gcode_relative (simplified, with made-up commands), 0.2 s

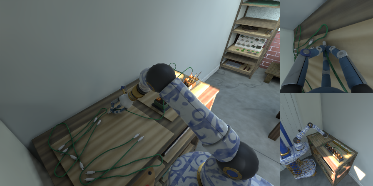R 679 14 883, 53 52 -67, -48 -47 -74, 0, tips 0 -13 148, 6 2 149, -5 2 149. Base. Camera 101 360 1537, 55 -55 -63, -72 -69 -3

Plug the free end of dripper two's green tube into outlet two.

G91 G1 X0.0 Y0.0 Z0.0 A0.0 B0.0 C0.0 S5.6
M100 (thumb) 0.0 2.0 -1.0
M100 (index) -1.9 -1.2 -2.0
M100 (middle) 2.4 -1.3 -2.0
